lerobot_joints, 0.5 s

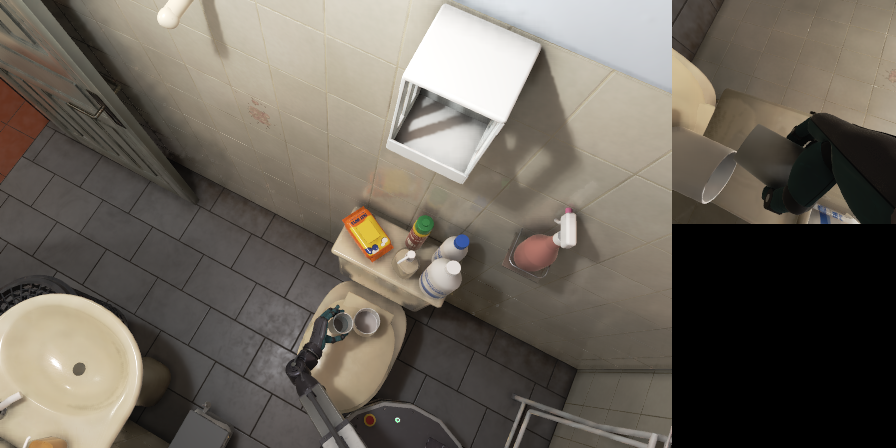R joints 25 55 131 -85 -63 47, 457 -419 233, -64 -65 -42, 70 -71 2, 54, tips 16 11 122, 21 80 123, 4 79 123, -12 81 119, -28 99 100. Torso joints 608. Camera 407 -277 1913, 13 -25 -96, -88 -47 0
{"j1.pos": 25.4, "j2.pos": 55.0, "j3.pos": 131.0, "j4.pos": -85.1, "j5.pos": -63.0, "j6.pos": 47.1, "grip.pos": 58, "thumb_x.pos": 15.6, "thumb_y.pos": 11.2, "thumb_z.pos": 122.0, "index_x.pos": 20.6, "index_y.pos": 80.4, "index_z.pos": 122.9, "middle_x.pos": 4.5, "middle_y.pos": 79.2, "middle_z.pos": 123.2, "ring_x.pos": -12.3, "ring_y.pos": 81.0, "ring_z.pos": 119.4, "little_x.pos": -28.1, "little_y.pos": 99.2, "little_z.pos": 99.7, "t1.pos": 608.0}

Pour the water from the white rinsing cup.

{"j1.pos": 25.5, "j2.pos": 55.0, "j3.pos": 130.3, "j4.pos": -85.2, "j5.pos": -62.9, "j6.pos": 47.0, "grip.pos": 42, "thumb_x.pos": 14.6, "thumb_y.pos": 35.2, "thumb_z.pos": 117.0, "index_x.pos": 20.9, "index_y.pos": 68.0, "index_z.pos": 122.1, "middle_x.pos": 4.1, "middle_y.pos": 71.0, "middle_z.pos": 121.0, "ring_x.pos": -12.5, "ring_y.pos": 76.8, "ring_z.pos": 118.8, "little_x.pos": -28.1, "little_y.pos": 98.2, "little_z.pos": 100.7, "t1.pos": 608.0}
